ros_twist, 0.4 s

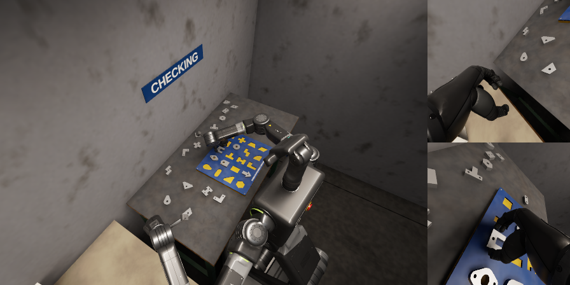R 532 -201 888, -4 -1 -100, 13 -99 1, 46, tips 14 15 124, 25 75 125, 7 75 126, -10 43 56, -22 42 51. L 332 420 1067, 0 0 -100, -98 18 0, 44, tips 15 -17 124, 24 -76 125, 7 -76 125, -10 -40 66, -21 -39 59. Base. Camera -86 518 2050, 44 -48 -76, -75 -66 -3

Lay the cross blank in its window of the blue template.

right_twist: {linear: {x: 0.112, y: 0.049, z: 0.040}, angular: {x: 0.02, y: -0.02, z: 0.61}}
right_gripper: {position: 0.062}
right_thumb: {thumb_x: 0.000, thumb_y: -0.015, thumb_z: 0.000}
right_index: {index_x: -0.001, index_y: 0.020, index_z: 0.000}
right_middle: {middle_x: 0.000, middle_y: 0.020, middle_z: 0.000}
right_ring: {ring_x: 0.001, ring_y: -0.005, ring_z: 0.017}
right_little: {little_x: 0.001, little_y: -0.006, little_z: 0.015}
left_twist: {linear: {x: -0.001, y: 0.000, z: 0.000}, angular: {x: 0.00, y: 0.00, z: 0.00}}
left_gripper: {position: 0.043}
left_thumb: {thumb_x: 0.000, thumb_y: 0.000, thumb_z: 0.000}
left_index: {index_x: 0.000, index_y: 0.000, index_z: 0.000}
left_middle: {middle_x: 0.000, middle_y: 0.000, middle_z: 0.000}
left_ring: {ring_x: 0.000, ring_y: 0.000, ring_z: 0.000}
left_little: {little_x: 0.000, little_y: 0.000, little_z: 0.000}
cmd_vel: {linear: {x: 0.000, y: 0.000}, angular: {z: 0.000}}
